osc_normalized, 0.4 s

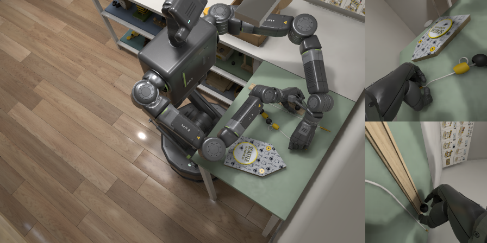R 457 221 21, 66 6 -75, -9 100 0, 22, tips 15 21 124, 15 73 126, 7 44 74, -10 40 66, -21 39 59. L 541 86 -5, 0 0 -100, -11 99 0, 6, tips 17 -32 106, 18 -61 107, 7 -44 74, -10 -40 66, -21 -39 60. Base. Camera 674 -471 1283, -40 23 -89, 73 66 -16

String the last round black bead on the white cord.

[-0.001, -0.001, -0.004, 0.000, 0.000, 0.000, 0.65, -0.001, 0.031, 0.000, 0.001, -0.040, 0.001, 0.000, 0.000, 0.000, 0.000, 0.000, 0.000, 0.000, 0.000, 0.000, 0.001, 0.002, -0.004, 0.000, 0.000, 0.000, 0.97, 0.000, -0.032, -0.001, 0.007, 0.027, 0.003, 0.000, 0.000, 0.000, 0.000, 0.000, 0.000, 0.000, 0.000, 0.000, 0.000, 0.000, 0.000]
